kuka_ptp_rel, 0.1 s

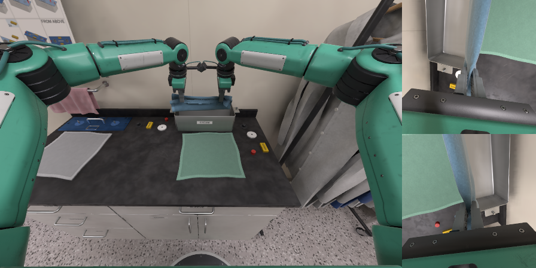R joints 113 19 -106 71 103 -81 -40, 737 -98 242, 23 0 -97, 97 -1 23, 8. L joints 113 18 -107 71 103 -81 -40, 735 89 240, 22 0 -98, -98 1 -22, 8. Torso joints 590. Base. Head 0 41. Camera 140 0 538, 75 0 -66, 0 -100 0

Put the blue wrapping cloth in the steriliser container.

R: PTP_REL {A1 -0.87, A2 -0.48, A3 0.29, A4 -3.06, A5 -0.50, A6 0.17, A7 -2.37}
R: GRIP(4.5)
L: PTP_REL {A1 -1.05, A2 -2.18, A3 0.42, A4 -4.14, A5 -0.41, A6 -0.02, A7 -1.67}
L: GRIP(6.6)
